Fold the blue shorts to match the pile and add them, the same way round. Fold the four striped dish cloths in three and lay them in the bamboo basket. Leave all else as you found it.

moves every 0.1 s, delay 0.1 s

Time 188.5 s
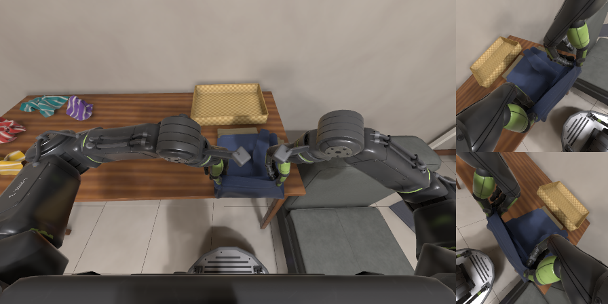C552 R537603307499596473460524588001t513530626i520546618m505545613r487607621l472549609e614584281 L498603306504597475465478409000t513460623i522450626m503451627r487453621l472451609e414572303 E500552

R497503524493500500500 L495502524
R497504525493500500500 L496502525
R497504526494500500500 L496503525500499500500
R497504526494500500500 L496504524
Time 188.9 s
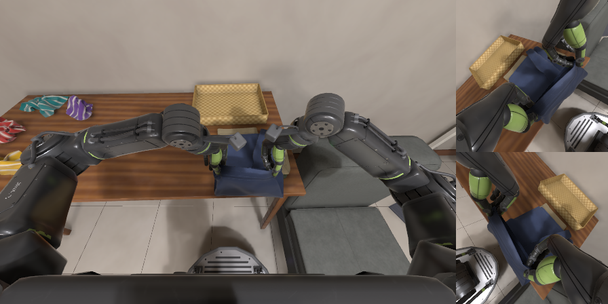C552 R536604316500593464460533585001t513530626i520546618m505545613r487607621l472549609e609584285 L497604315504596474465477409000t513460623i522450626m503451627r487453621l472451609e412572302 E500552

R496504525493500499500 L496504525500500500500
R496504525493500499500 L496504525
R497504525494500500500 L496504525500500500500e500497501
R497505525494500500500 L496504525
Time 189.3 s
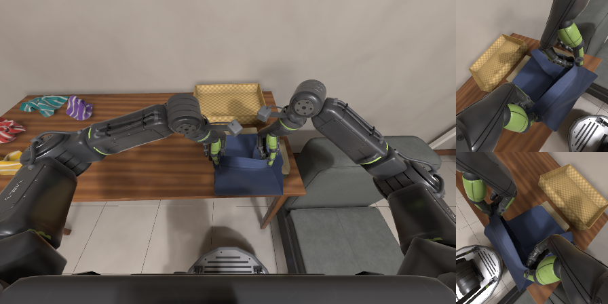C552 R534607327500589454460542581001t513530626i520546618m505545613r487607621l472549609e603584291 L496607326504596473465476409000t513460623i522450626m503451627r487453621l472451609e412572301 E500552

R497505526496500500500 L496503526
R496504528498500500500 L496504528
R496504530498500500500 L496504530
R496505531498500500500 L496504531
